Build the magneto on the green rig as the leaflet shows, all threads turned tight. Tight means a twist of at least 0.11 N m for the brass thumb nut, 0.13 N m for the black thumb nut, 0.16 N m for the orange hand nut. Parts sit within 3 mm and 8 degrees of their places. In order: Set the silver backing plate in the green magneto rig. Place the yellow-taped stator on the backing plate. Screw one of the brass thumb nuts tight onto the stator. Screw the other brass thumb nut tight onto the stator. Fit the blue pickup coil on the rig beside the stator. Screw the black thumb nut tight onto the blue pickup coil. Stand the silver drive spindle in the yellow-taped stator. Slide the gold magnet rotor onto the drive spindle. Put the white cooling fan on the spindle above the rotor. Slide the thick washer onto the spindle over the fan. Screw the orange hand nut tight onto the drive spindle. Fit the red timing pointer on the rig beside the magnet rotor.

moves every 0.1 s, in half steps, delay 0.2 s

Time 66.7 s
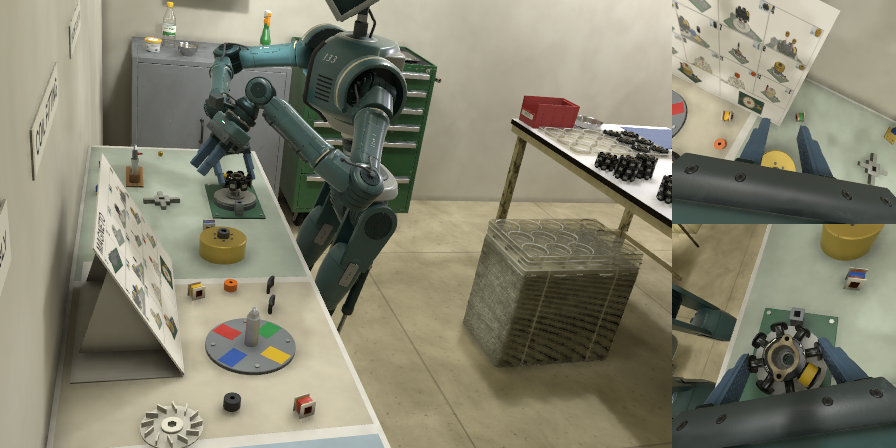C525 R457684690537579451420500439086e434623790 L443644603446579470451500587036e533639597

R500526500
R501520502
R500514500
hold
hold
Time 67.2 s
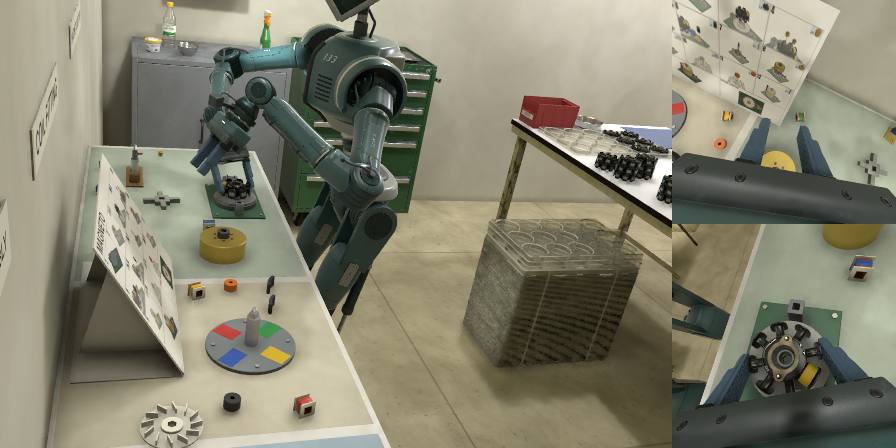C525 R457691690537579451420500440086e435626789 L443645603446579470451500587036e533639597

hold
R500504500500500500514
hold
hold
hold
R499488503
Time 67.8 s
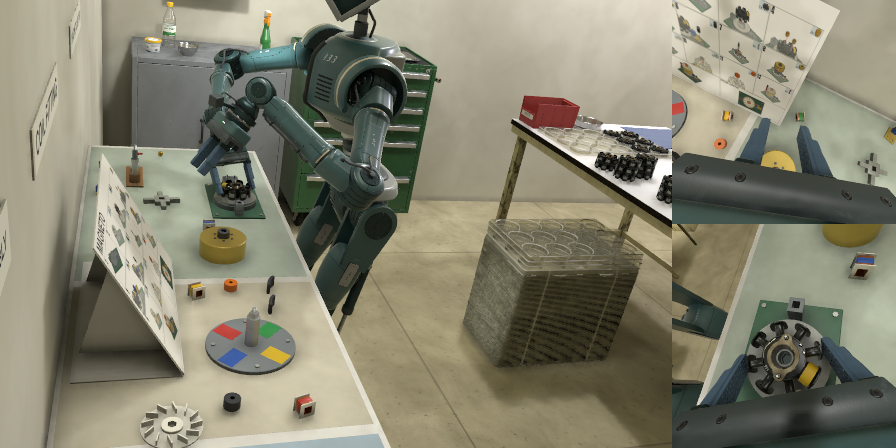C525 R457692690537579451420500440100e435627789 L443645603446579470451500587036e533639597

R496470506
R494458510
R494460510
R495470507
hold
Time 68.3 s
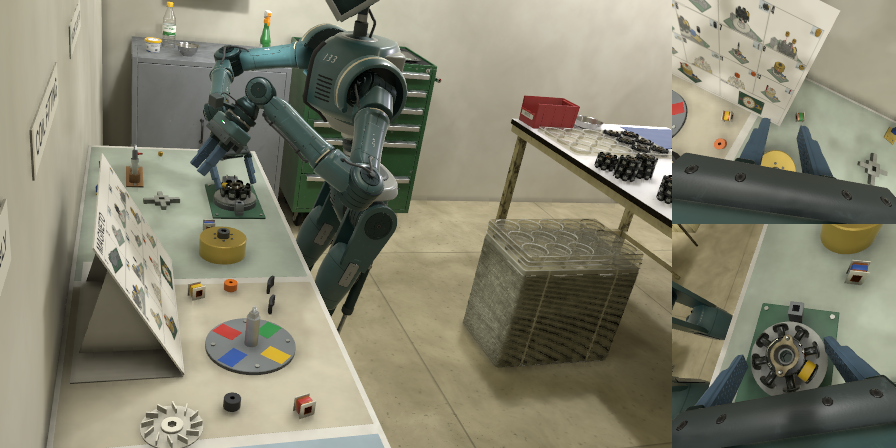C525 R456685692537579451420499440100e435623791 L443644603446579470451500587036e533639597

hold
hold
R485494519504500503460
R464486540508502507460e500470529
R442478564513504509460e503456543
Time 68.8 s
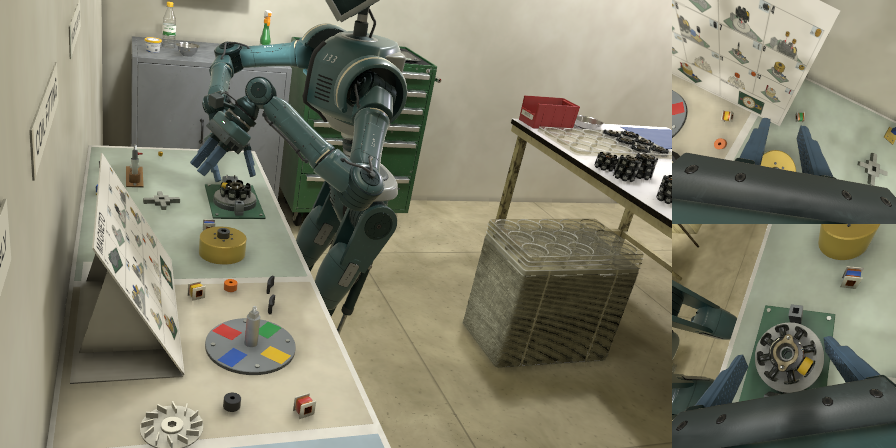C525 R455682692537579451420500439100e435621793 L443645603446579470451500587036e533639597

R427478579517504512460
R417484591520504513460
R413490595520506513464
R413496595520506515500
R414500597522504514500
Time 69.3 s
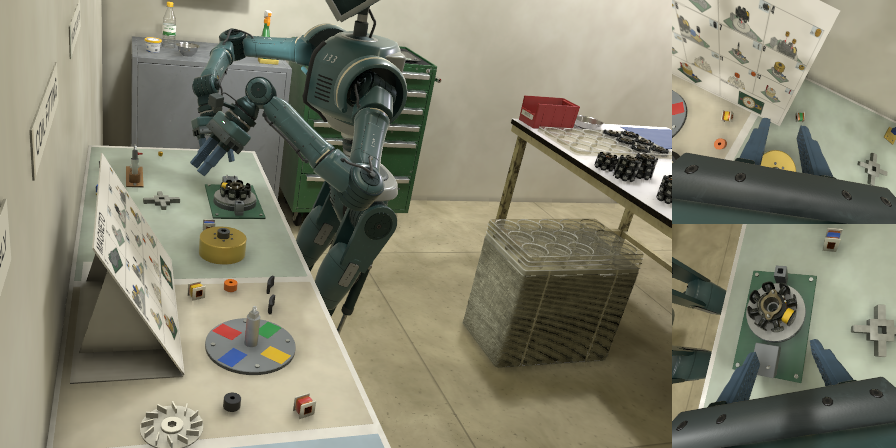C525 R437678712526589462418500442058e437611806 L443644603446579470451500587036e533639597

R412502598522504514500
R414502597522506514500e513480527
R412502598522506514500e510478520
R412502598521504512500
R412502598521504512500
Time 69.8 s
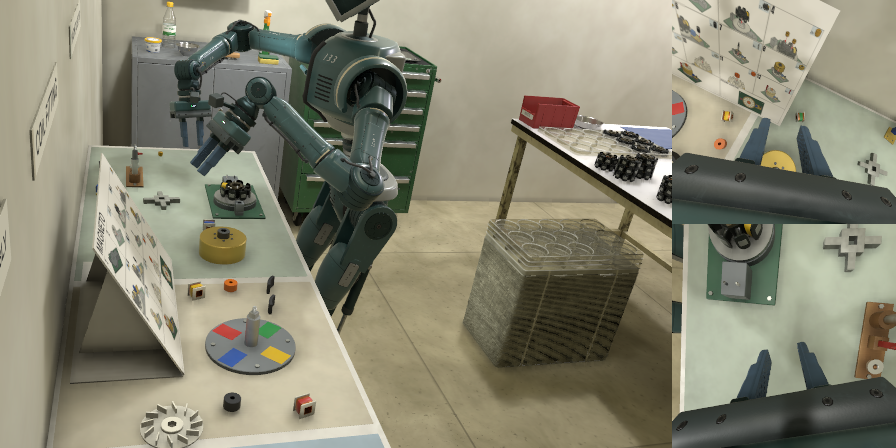C525 R413677738513597479415500447035e441606815 L443644603446579470451500587036e533639597

R414502597522506514500
R424508586520504513500
R437516568516504510500
R464528540
R485534516504500503500
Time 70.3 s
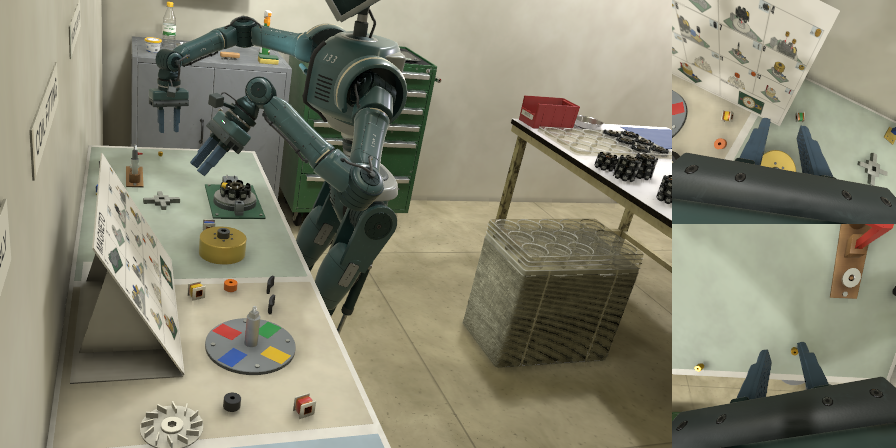C525 R391679763502600497413500450035e442605816 L443644603446579470451500587036e533639597

R497524504
hold
hold
hold
hold
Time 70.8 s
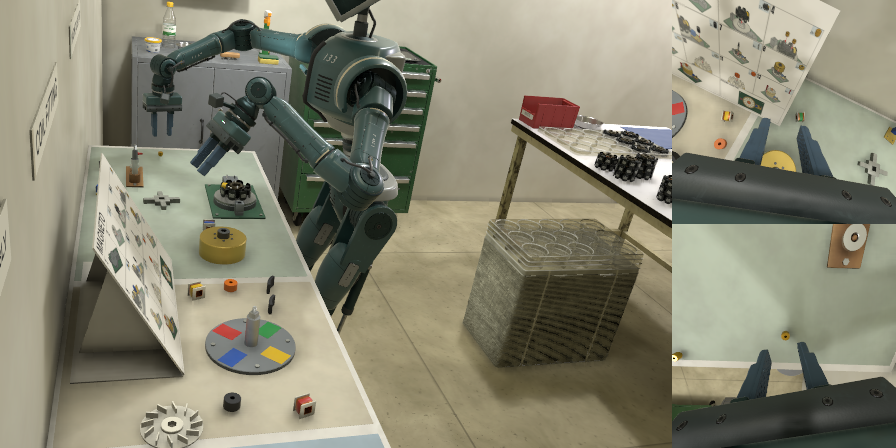C525 R388684767500600500413500451035e441607815 L443644603446579470451500587036e533639597

R497516499
R497534499
R497548499
R497550499e493516486
R497546499
R497540499
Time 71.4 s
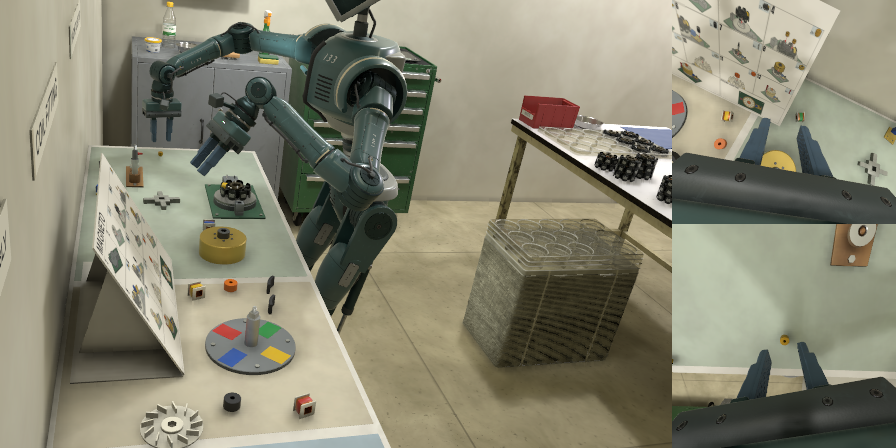C525 R387692767500600500413500451035e440611813 L443644603446579470451500587036e533639597

R500532500
R500524500
R500512500
hold
hold
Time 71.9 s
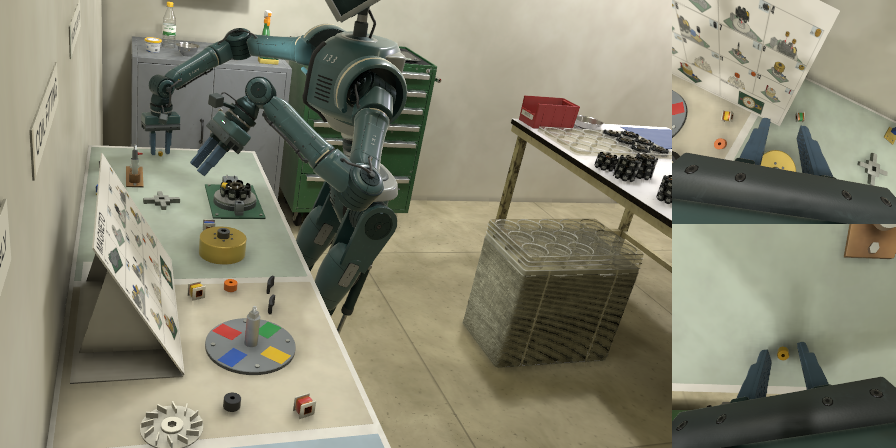C525 R387701767500600500413500451035e439615811 L443644603446579470451500587036e533639597

R500500500500500500465
hold
hold
hold
hold
hold
